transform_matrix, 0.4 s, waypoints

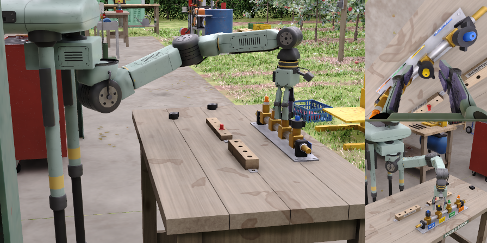R 835 30 112, 0 0 -100, -57 -82 0, 60. Base. Camera 473 -1619 518, 1 97 -26, 100 -1 -1
matrix: 0.822 -0.570 -0.004 0.835 -0.570 -0.822 0.001 0.030 -0.004 0.001 -1.000 0.112; gripper: 0.060
base: 0.000 0.000 0.000

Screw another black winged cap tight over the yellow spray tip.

matrix: 0.968 0.250 -0.003 0.835 0.250 -0.968 -0.002 0.030 -0.004 0.001 -1.000 0.112; gripper: 0.044
